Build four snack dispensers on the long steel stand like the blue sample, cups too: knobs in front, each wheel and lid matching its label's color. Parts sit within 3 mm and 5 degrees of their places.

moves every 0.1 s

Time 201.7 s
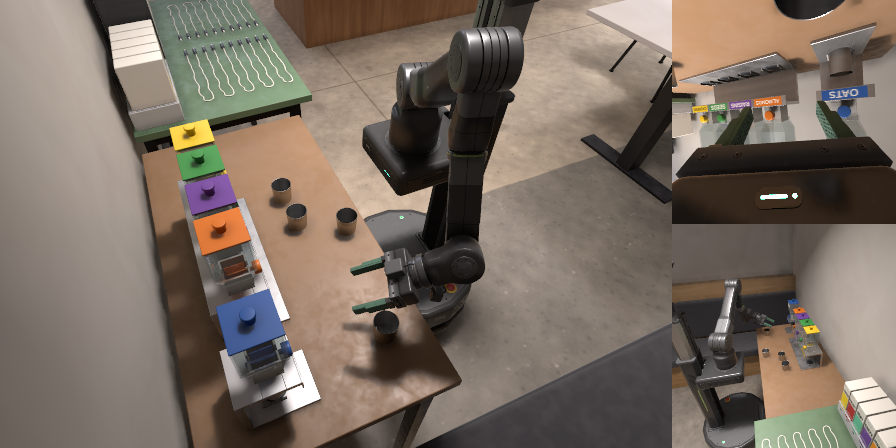C549 R509690374409542500500499400084e561586423

R540527488501510507500
R538526489501509506500
R536526489500507505500
R528523491500505503500
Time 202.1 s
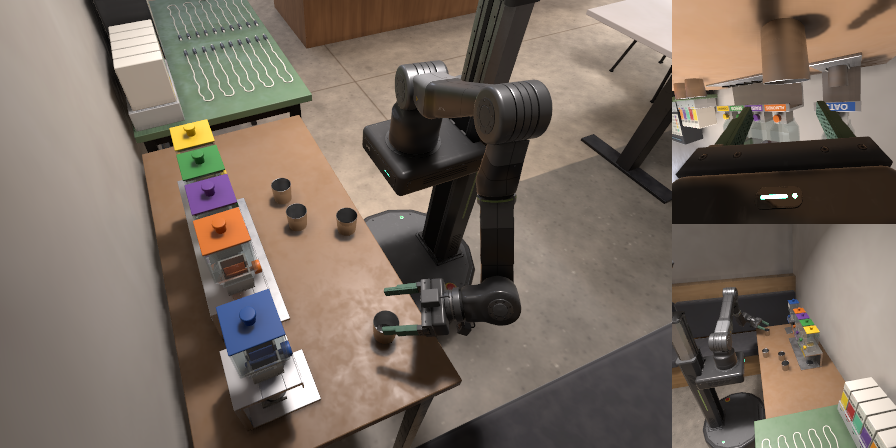C549 R525702369406533511488500401084e575605414

R519517494
R509510497
R503504499
hold
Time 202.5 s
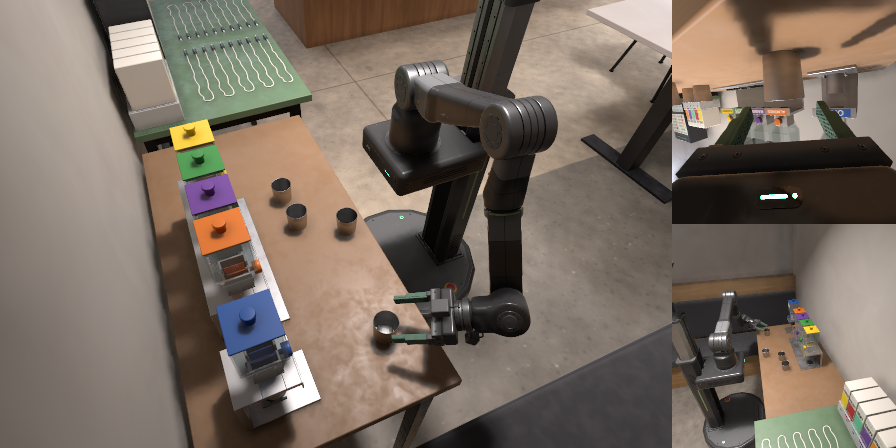C549 R529705368406533512487500401084e579611412

R500499501500500500500
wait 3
R499500500
R498500500
hold
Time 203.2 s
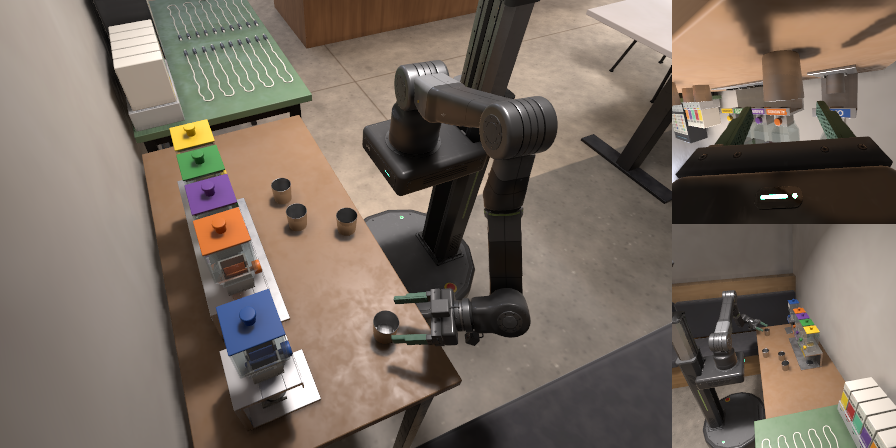C549 R529705367406533513487500401084e579611412

hold
hold
R496506501
R493512501
R489518502
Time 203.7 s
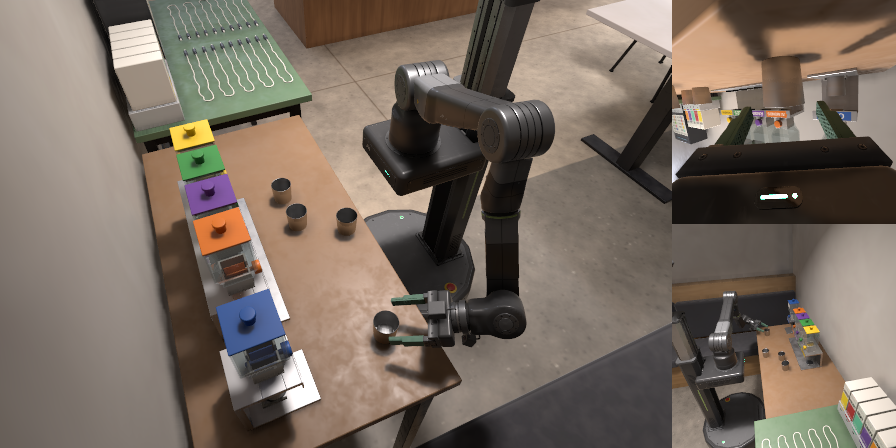C549 R527708368406533513487500401084e578613411

R487521502
R488519502
R492514502
R496507501
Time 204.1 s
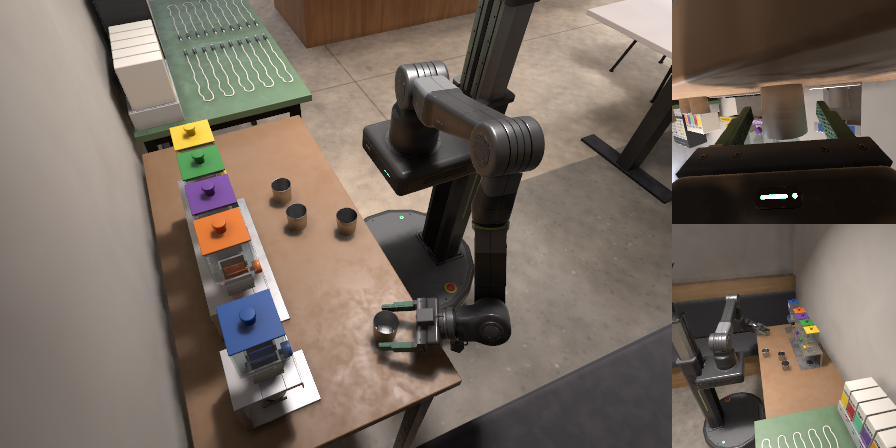C549 R523716368406533513487500401084e575619408

hold
hold
R500499501500500500460
R500499501500500500460
R500499501500500500460
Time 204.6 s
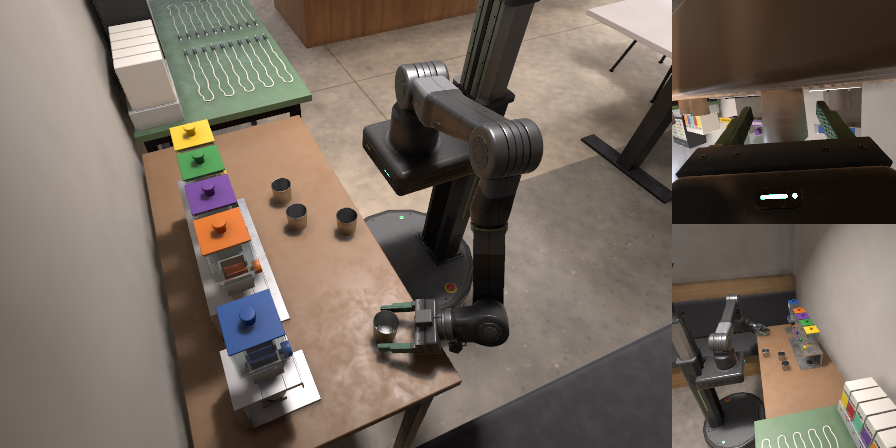C549 R522717368406533513487500401084e575620408

hold
R500500501500500500481
hold
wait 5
R500492501
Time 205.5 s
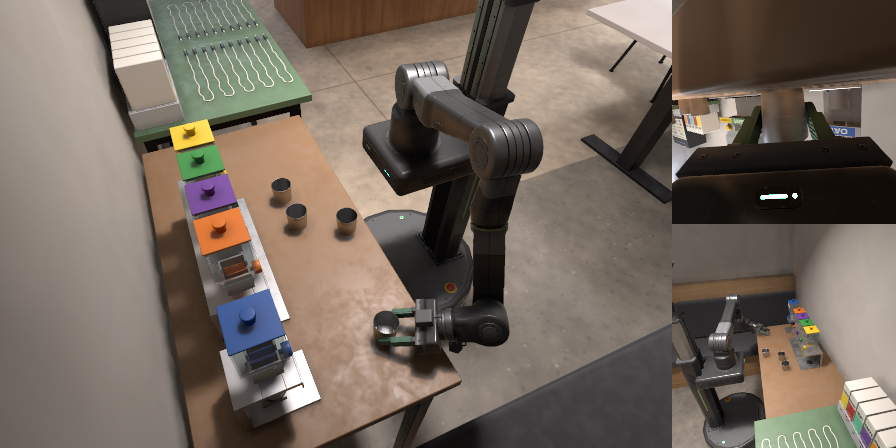C549 R522717368406533513487500401054e575620408

R498485502
R488480506
R476480511499499500500
R464484515499497500500
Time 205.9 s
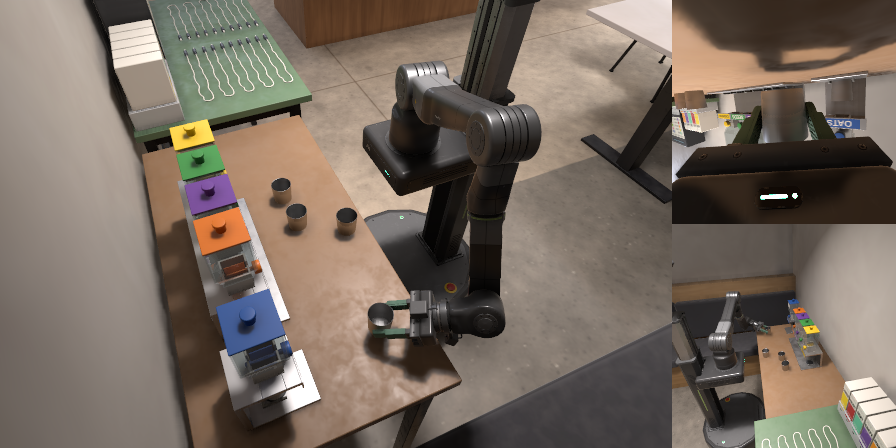C549 R517710370406533512487500401054e571612410

R456490518500496500500
R452494520500496500500
R452496520500495500500
R452498520500495500500
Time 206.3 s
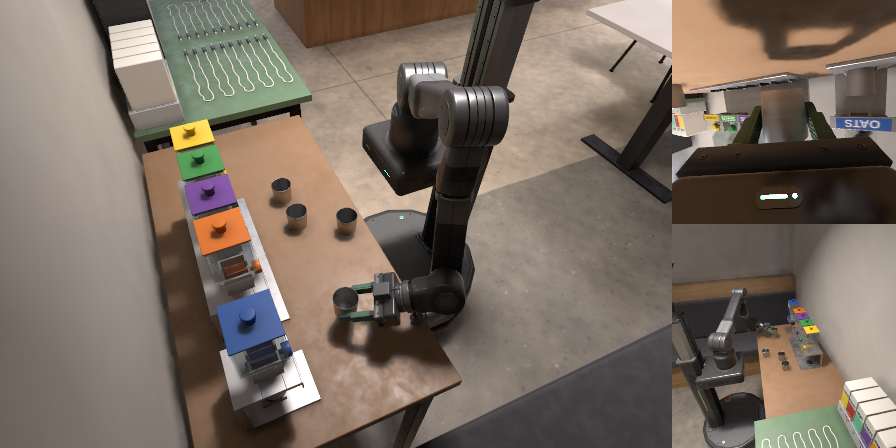C549 R497707378406533506494500400054e555604412

R452499520500495500500
R452501520500495500500
R453502520500495500500
R457503519500496500500
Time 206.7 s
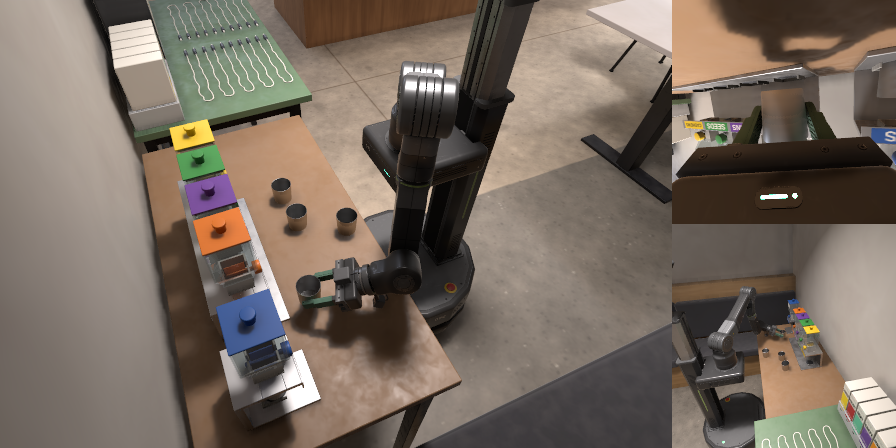C549 R479707386406533500500500400054e536602415

R463504517500497500500
R474507511
R485509507
R494506504
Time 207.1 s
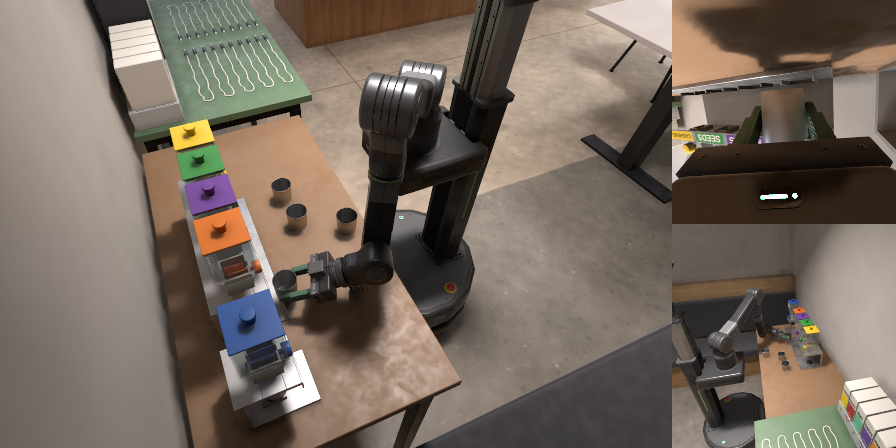C549 R464710391406533496504500400054e523604418

hold
hold
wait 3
R501498501
hold
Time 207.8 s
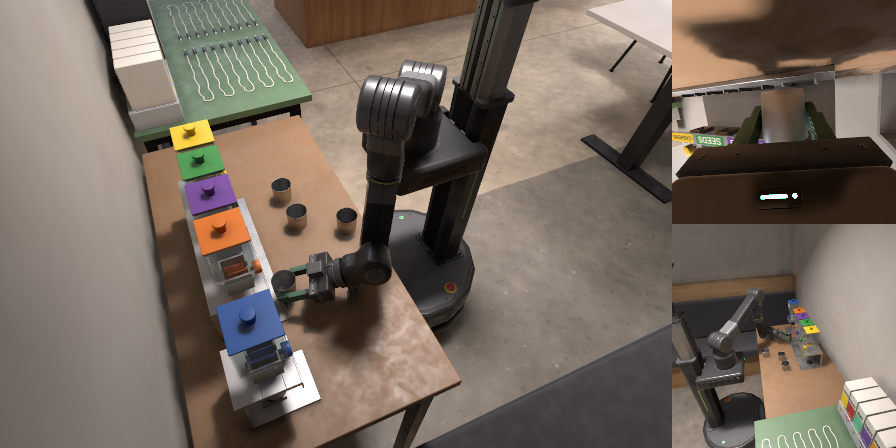C549 R464711392406533496504500400054e523604418

R501499501
hold
R501499501
R500499501
R493502498
R484505495
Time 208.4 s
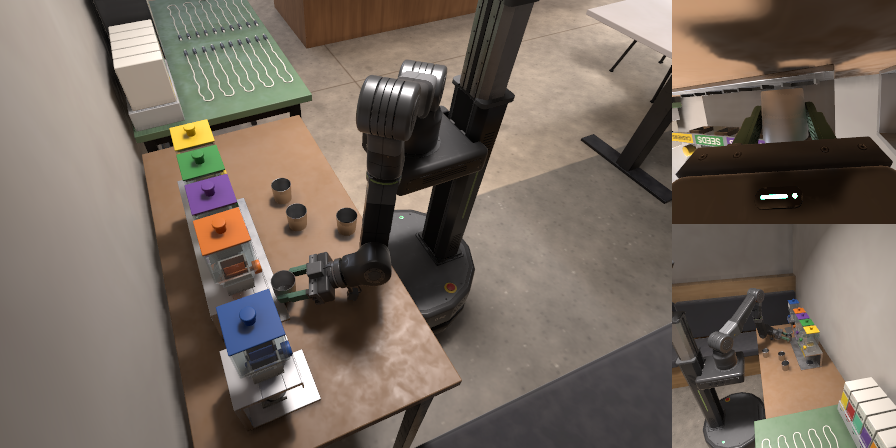C549 R463711391406533496504500400054e522605417

R476506491
R471505489
R470503489
R472500489
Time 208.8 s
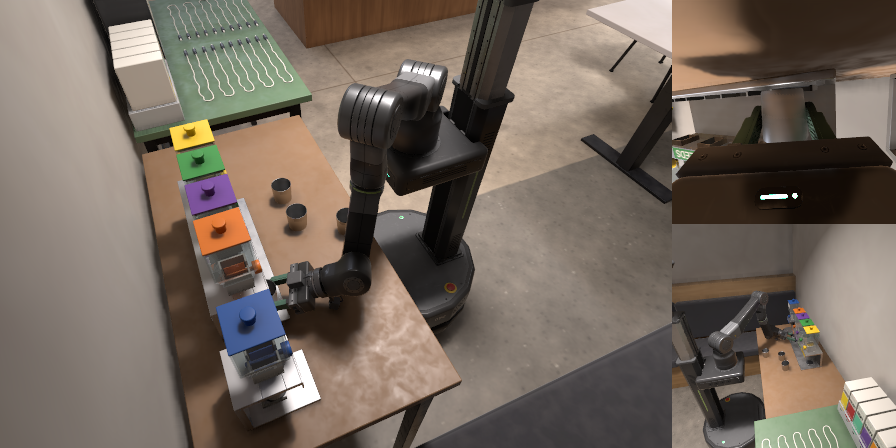C549 R451714387406533497504500400054e514609419

R477499491
R482499493
R488501496
R494502498
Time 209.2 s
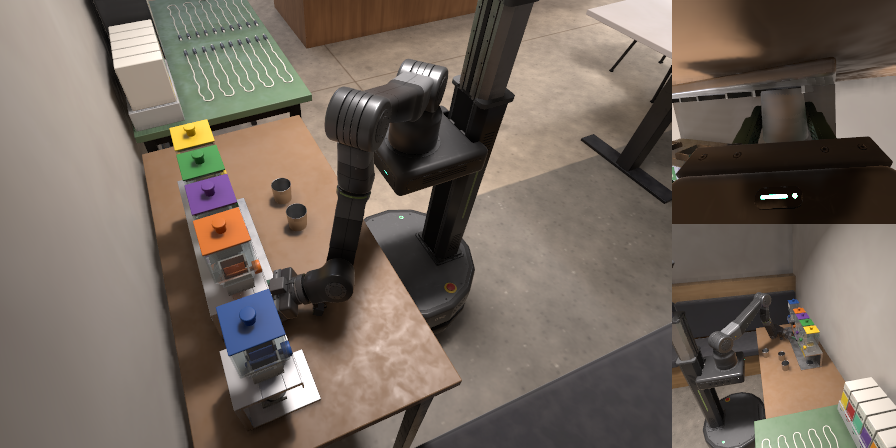C549 R443715383406533496504500400054e509612420

R498501500
hold
R500500501
hold
R500500501499499500522
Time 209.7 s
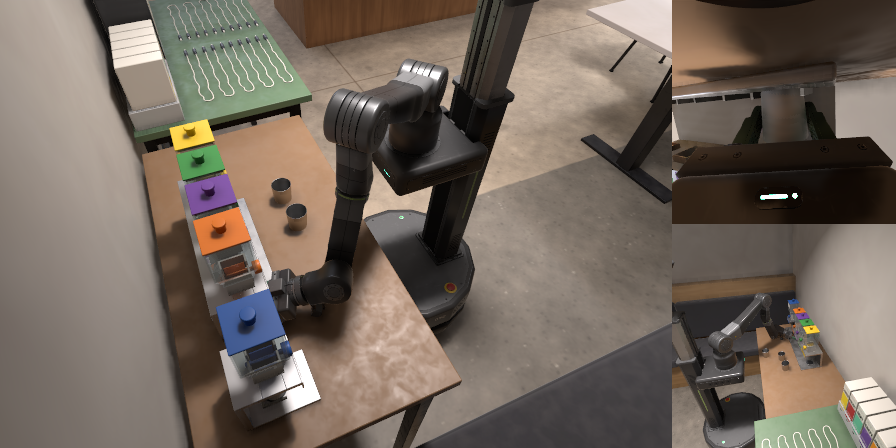C549 R442715383406533496504500400054e509612420

hold
R500500501500500500500
hold
hold
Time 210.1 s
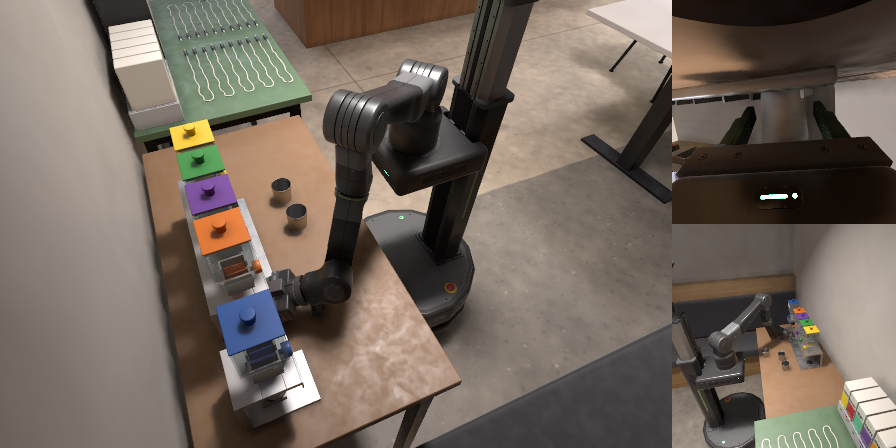C549 R442715383406533496504500400076e508613420

hold
R502499502
R510499502
R521499502499501499500
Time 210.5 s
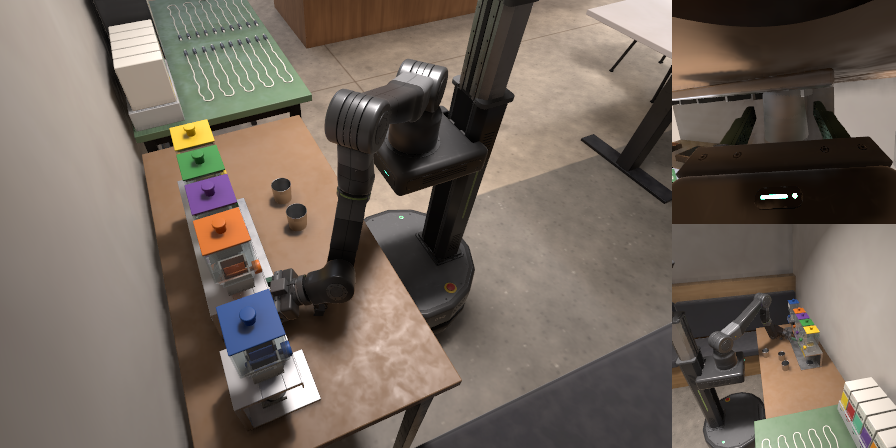C549 R445715383406533496504500400076e509612419

R535499502
R544498503
R548494503
R546489503
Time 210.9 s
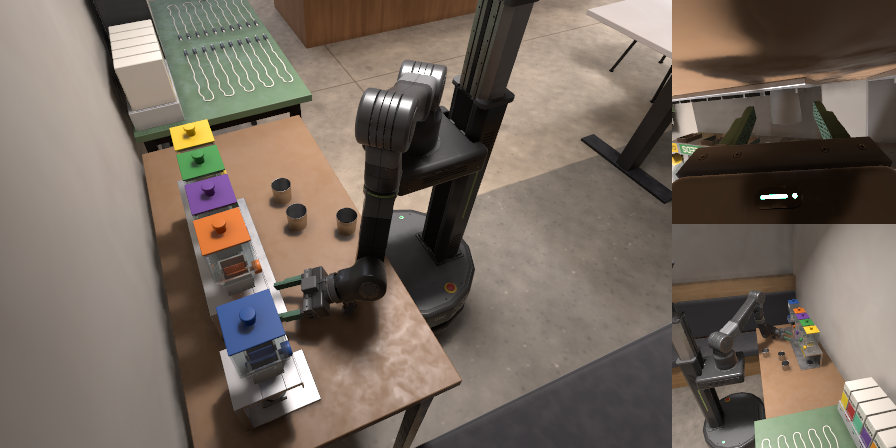C549 R464714384406534496504499400076e522609415

R533480505500502500500
R520472510500504500508
R517475522500506500500
R521483534500506500500
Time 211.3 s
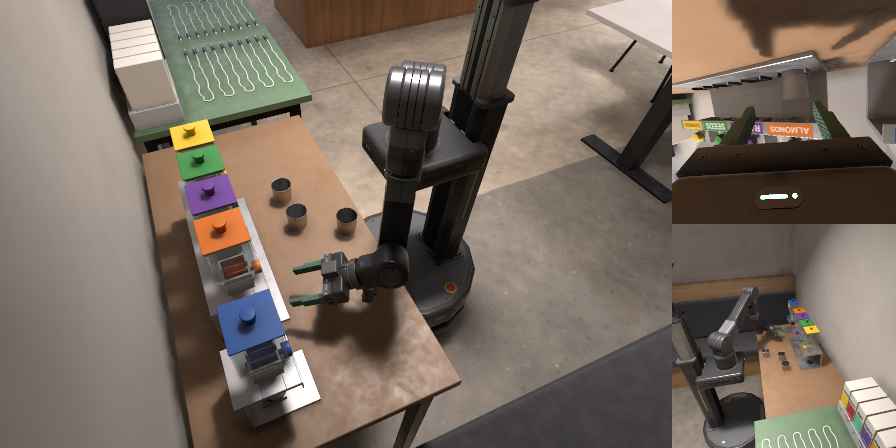C549 R474704390406534502498499400076e533599417

R525490542500507500500
R527494546500508500500
R529496548501508501500
R529498549501508501500
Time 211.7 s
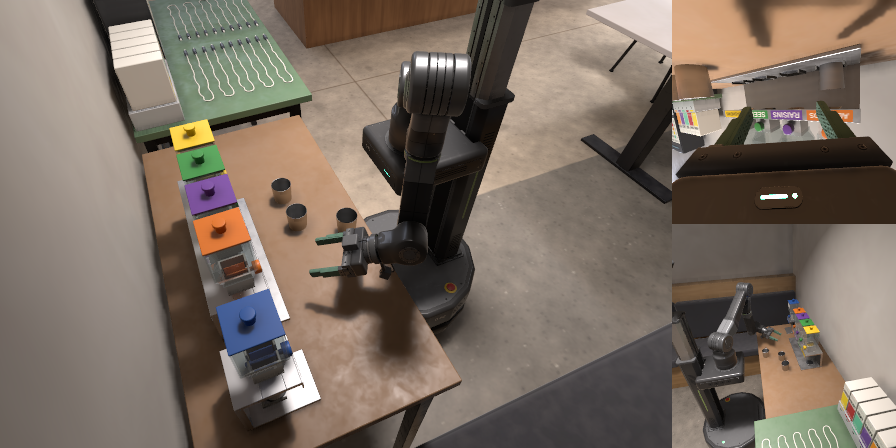C549 R486702410406533512488499401084e542593419

R529499549500508500500
R529500549500508500500
R529501548500508500500
R529503548500508500500
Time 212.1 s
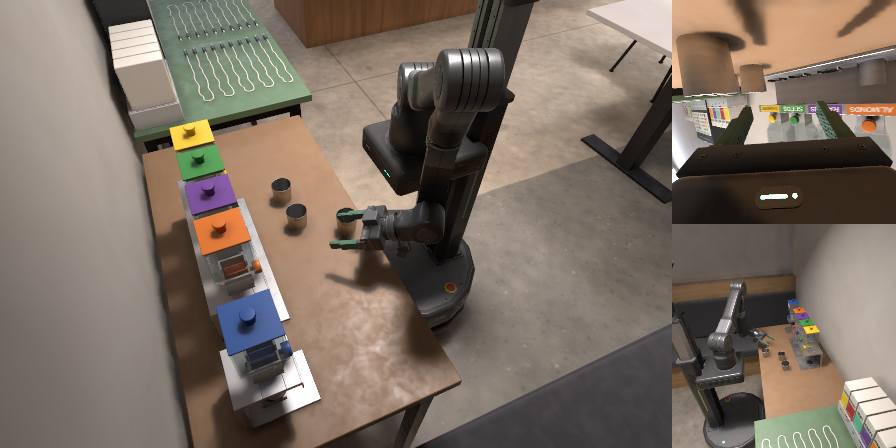C549 R498702430408533521477499403084e554592419

R527504546500507500500
R524505541500505500500
R518507530500504500500
R511508519
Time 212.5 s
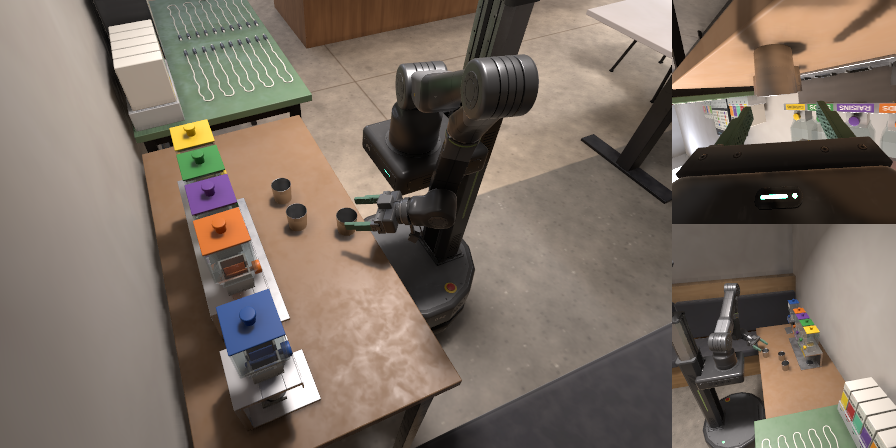C549 R508704445410533527471499404084e568595418

R505506509
hold
R500501501
hold
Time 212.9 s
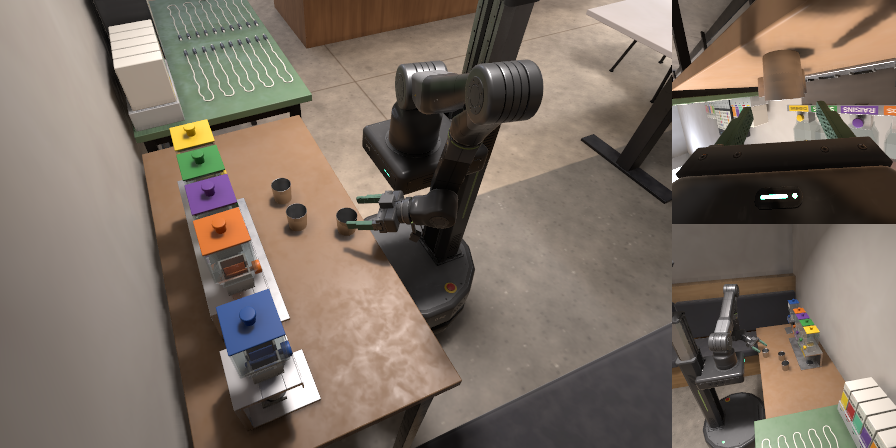C549 R509705447410533528470499405084e570597417

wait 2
R499500501
R499501500
hold
R499500501
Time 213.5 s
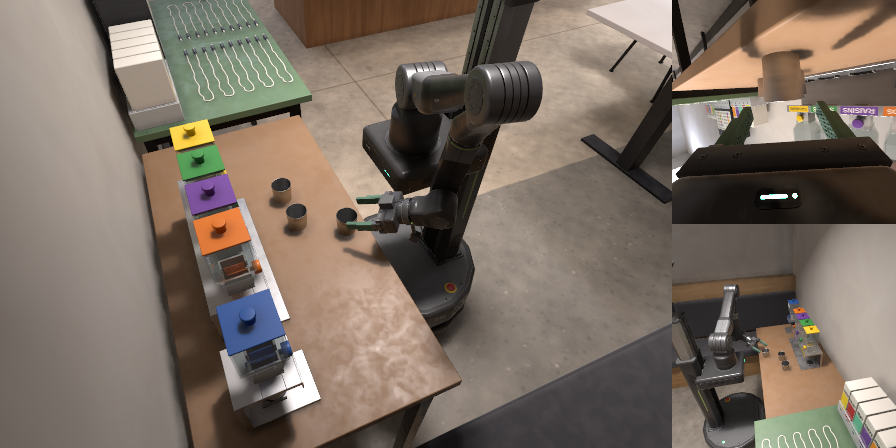C549 R508706446410533528470499405084e570597417

hold
hold
R496506501
R492512502
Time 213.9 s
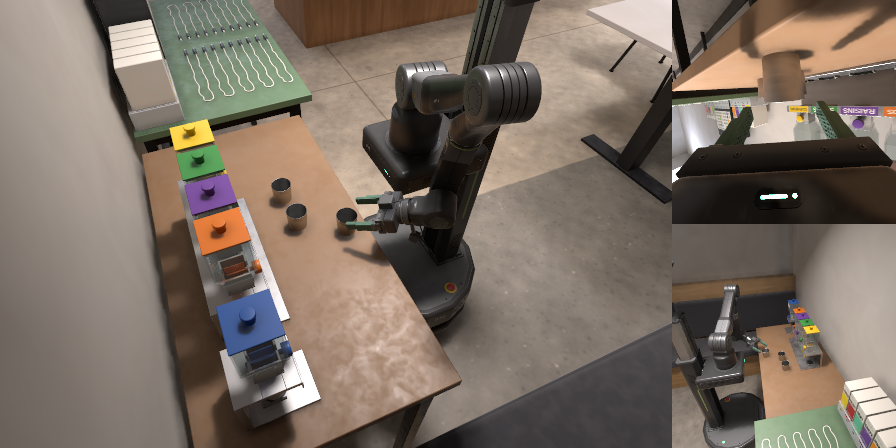C549 R508707447410533528470499405084e569598416

R489518504
R487521505
R488519504
R491514502
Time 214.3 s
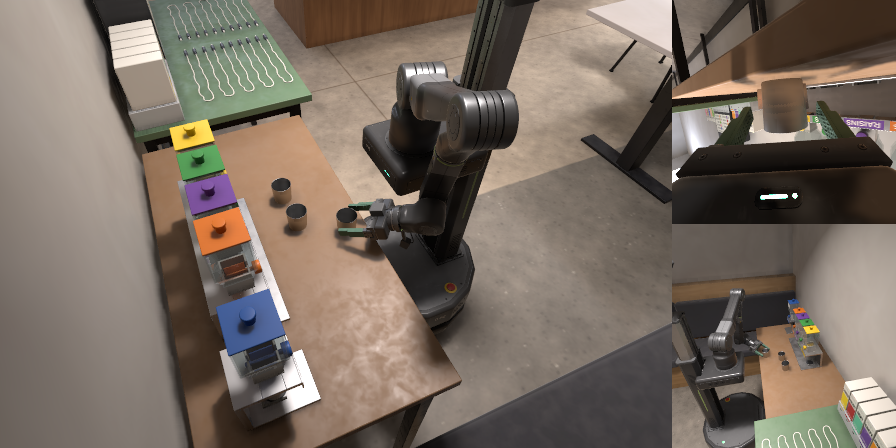C549 R503715448410533528470499405084e561608410

R496507501
R499502501
hold
R500500501500500499460
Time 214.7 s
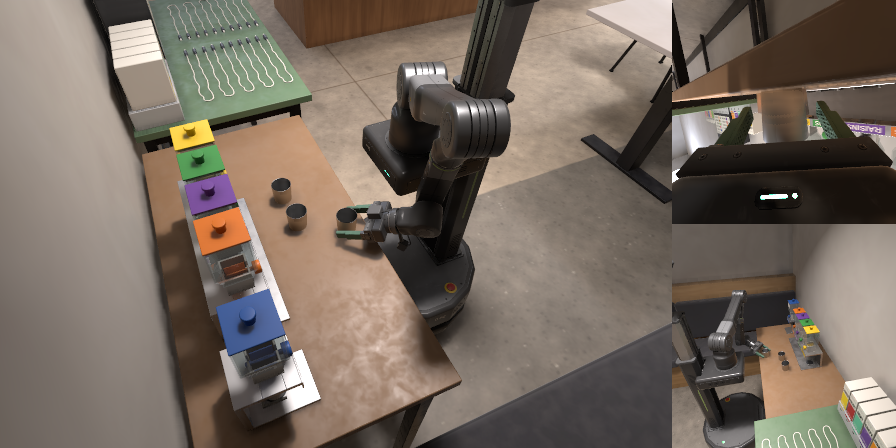C549 R502717448410533528470499405084e559610410

R500500501500500499460
R500499501500500500460
R500499501500500500468
hold
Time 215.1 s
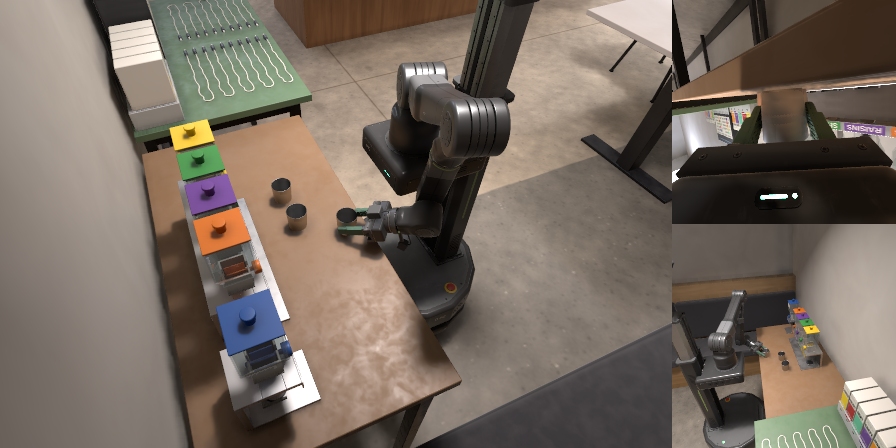C549 R502717448410533528470499405055e559610410

hold
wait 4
R500492501
R498484500499499499500
R488480493499498499500
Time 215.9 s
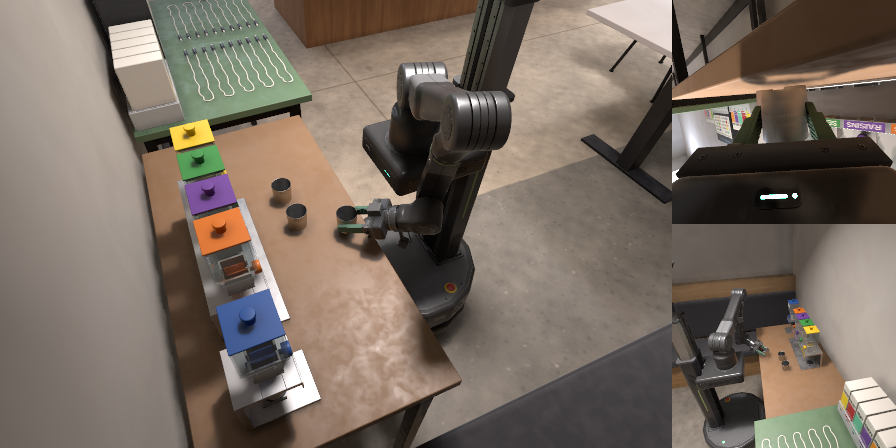C549 R502713448410534527471499404055e559606411

R475480484500496500500
R463485476500493501500
R456490471500490501500
R453495469500488501500
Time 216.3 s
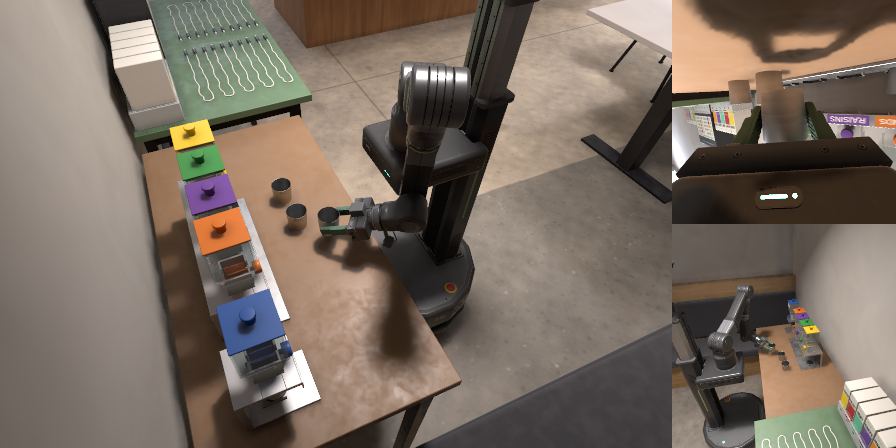C549 R490707440408534521477499403055e539597417

R453498469500488501500
R453500469500488500500
R454501469500488500500
R457503471499489500500
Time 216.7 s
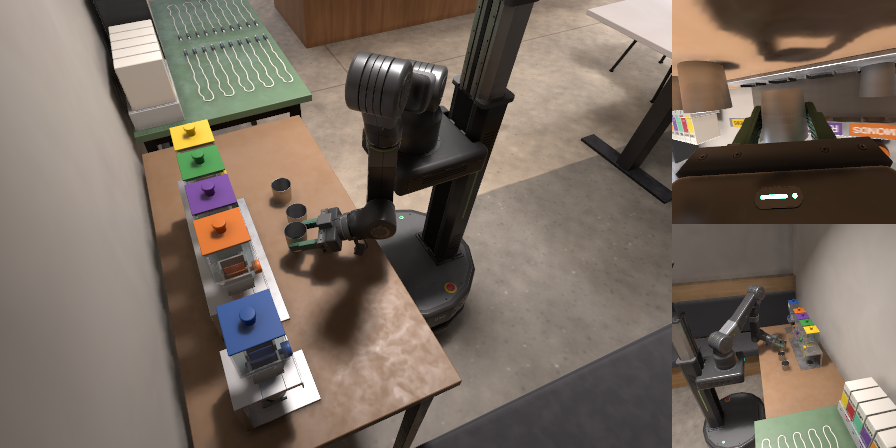C549 R469707426406534506494500400055e516597424

R463505475499491500500
R474509483
R485510490500497501500
R494507496
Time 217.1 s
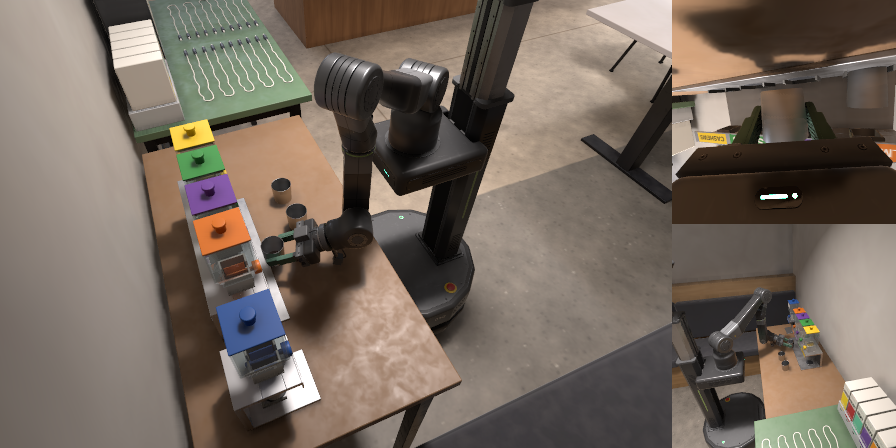C549 R454710416406533496504499400055e505601428

hold
hold
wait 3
R501498501
hold
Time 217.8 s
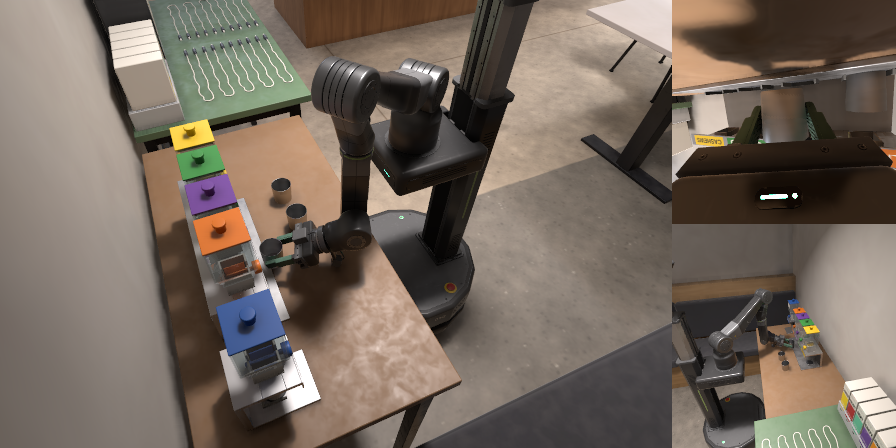C549 R454711416406533495505499400055e504601428

hold
hold
R493502498
R484505495
R475507491
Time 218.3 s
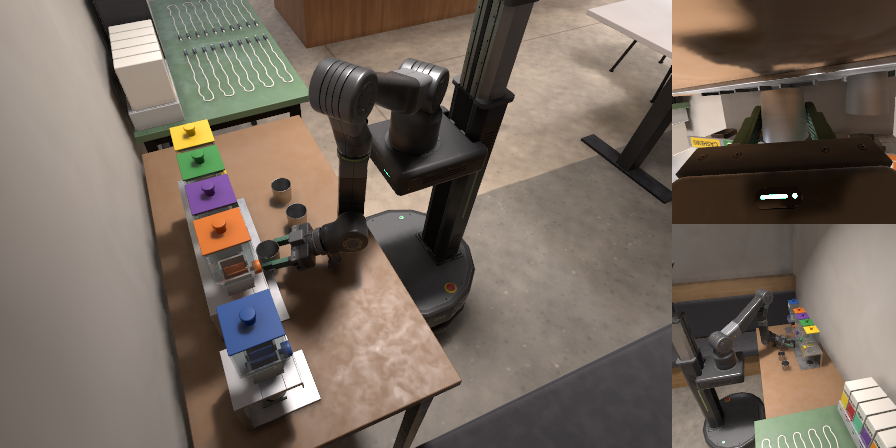C549 R451712415406533495505499400055e502603428

R471505489
R470502489
R472500489
R477499491
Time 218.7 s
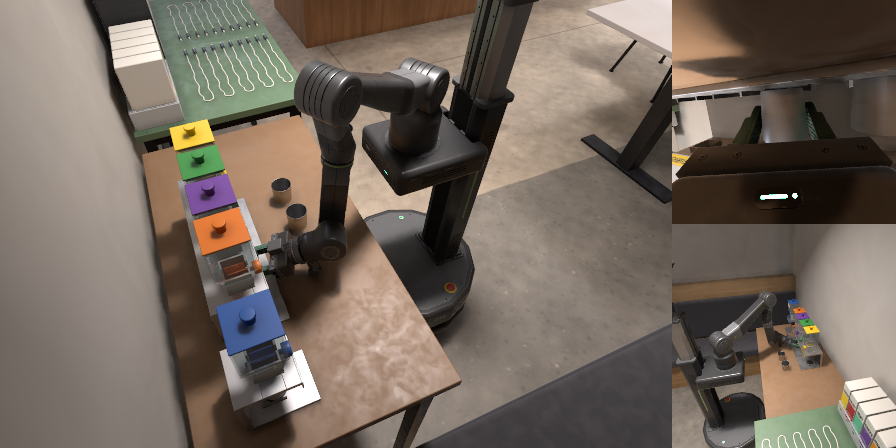C549 R438714410406533495505499400055e495606431

R482499493
R488501496
R493503498
hold
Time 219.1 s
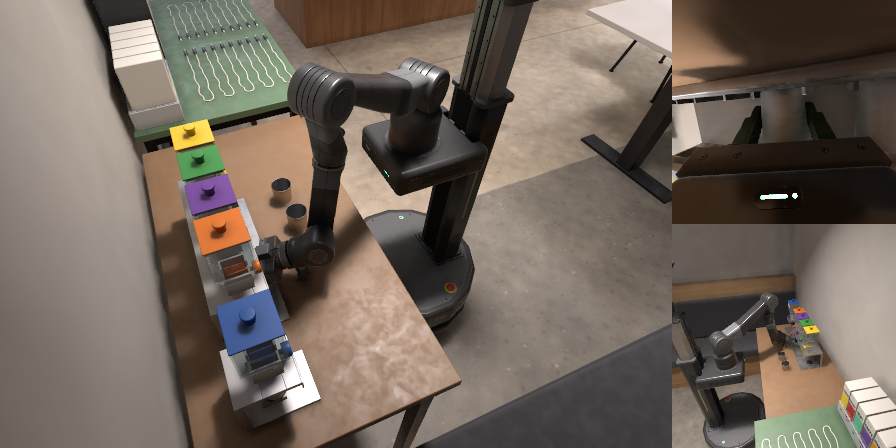C549 R432715407406533495505499400055e493608432

hold
hold
R501500501500500499521
hold
hold
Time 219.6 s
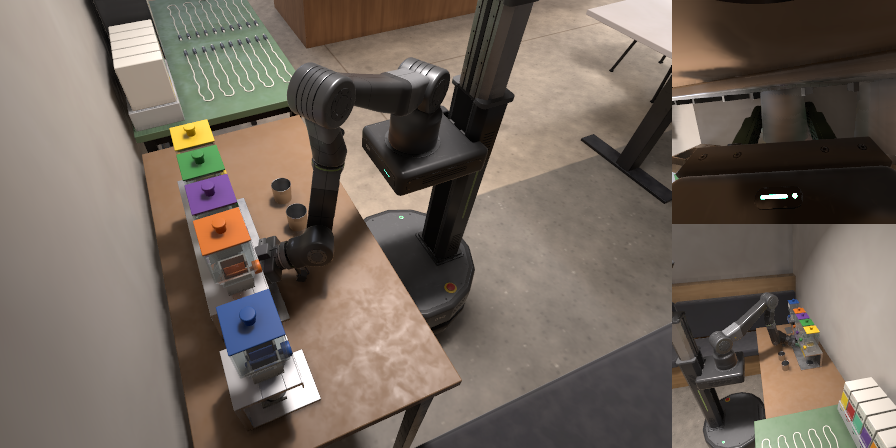C549 R432715407406533495505499400055e492607433

hold
hold
hold
R505499501
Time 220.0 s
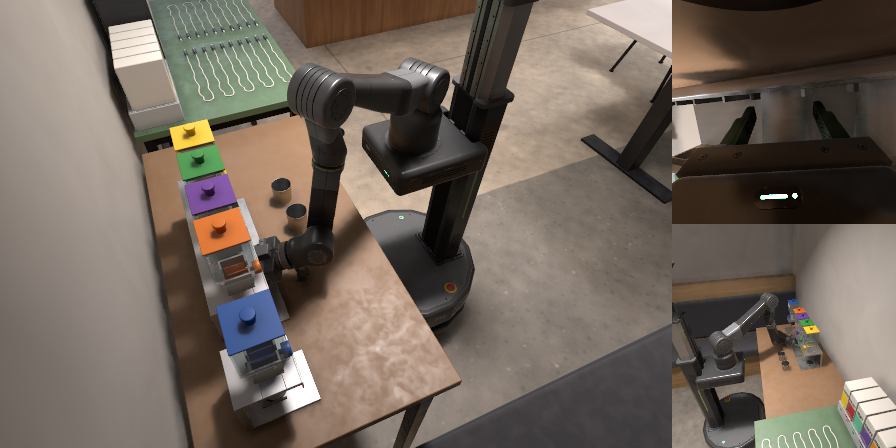C549 R432715407406534495505499400076e492607432

R514500502499500500500
R526499503
R537498504
R545497504
